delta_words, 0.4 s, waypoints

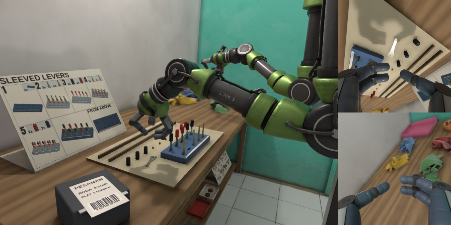R 217 103 1260, -31 50 81, 93 32 16, 19, tips 0 -18 130, 12 18 130, -12 17 131. L -47 267 681, -7 94 33, -99 -9 5, 19, tips 0 19 130, 12 -18 131, -12 -17 130. Base. Camera 364, 1 27 96, 100 -4 0

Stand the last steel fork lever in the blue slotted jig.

R right 0 close 1t500500500i500500500m500500500 L left 5 down 48 near 19 tipnear 19 cw 12 tipright 2 open 1t500500500i500500500m500500500 B500500500
